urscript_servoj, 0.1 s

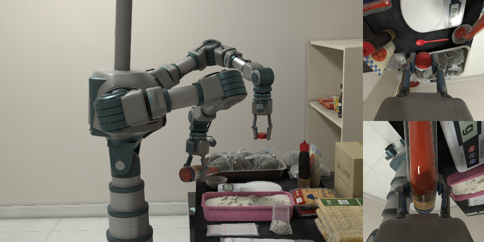R joints 106 -16 -112 106 102 -70 -125, 230 122 82, -8 -16 -98, 87 -49 1, 55. L joints 126 46 -124 109 107 -74 136, 473 232 206, -1 0 -100, -99 15 1, 35. Torso joints 284. Base. Camera 406 -1497 627, -13 97 -20, 99 13 -4
servoj([1.8437, -0.2846, -1.9470, 1.8504, 1.7832, -1.2189, -2.1740]) # right
rq_move(110) # right
servoj([2.2049, 0.7982, -2.1626, 1.9051, 1.8728, -1.2964, 2.3690]) # left
rq_move(162) # left
set_torso([0.284])
set_base([0.000, 0.000, 0.0000])

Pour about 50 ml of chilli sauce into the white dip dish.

servoj([1.8449, -0.2854, -1.9373, 1.8420, 1.8009, -1.2341, -2.1858]) # right
rq_move(136) # right
servoj([2.2051, 0.7980, -2.1626, 1.9058, 1.8726, -1.2962, 2.3698]) # left
rq_move(188) # left
